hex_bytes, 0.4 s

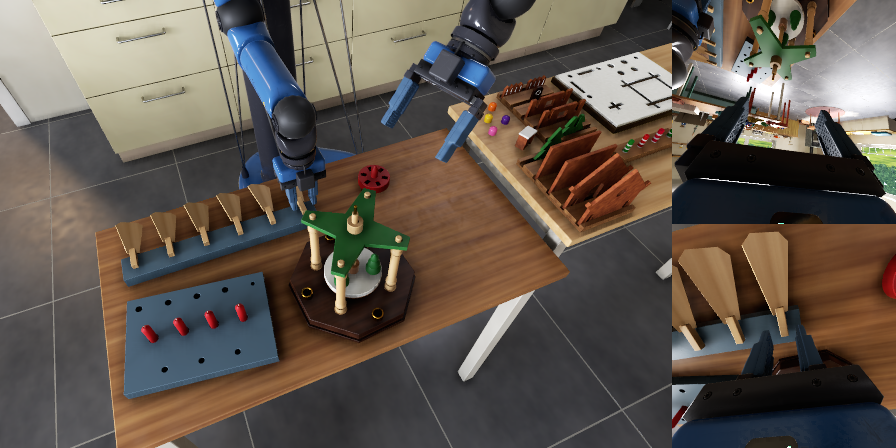R -77 725 624, 0 100 1, 92 0 38, 34. L 117 437 500, -50 72 -47, 69 0 -73, 94. Base. Camera 1512, -1 79 61, 100 1 0

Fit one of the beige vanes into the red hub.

7F77F5935800808800FFF800800800800800800000800800800
